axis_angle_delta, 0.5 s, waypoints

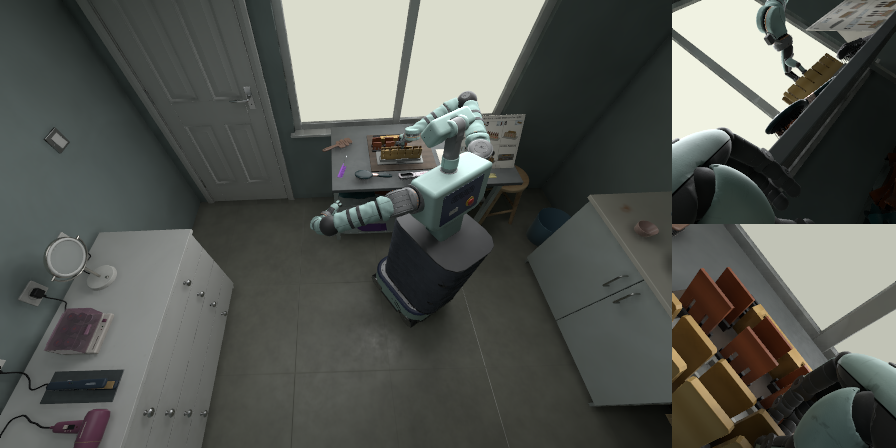R 531 -201 863, 1 -4 -100, 90 -44 2, 6, tips 14 29 105, 18 47 105, 4 47 105. L 463 295 706, 35 -60 -71, -24 68 -69, 18, tips 13 -24 105, 18 -55 105, 3 -55 106. Base. Camera -398 812 1996, 49 -28 -82, -54 -84 -4

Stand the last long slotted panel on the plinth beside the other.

right position: 0.0 0.0 0.0; gripper: 2.3; thumb: -0.1 -0.8 0.0; index: 0.0 0.8 0.0; middle: -0.1 1.0 0.0
left position: 0.0 0.0 0.0; gripper: 1.8; thumb: 0.0 0.0 0.0; index: 0.0 -0.1 0.0; middle: 0.0 0.0 0.0
base: 0.0 0.0 0.0
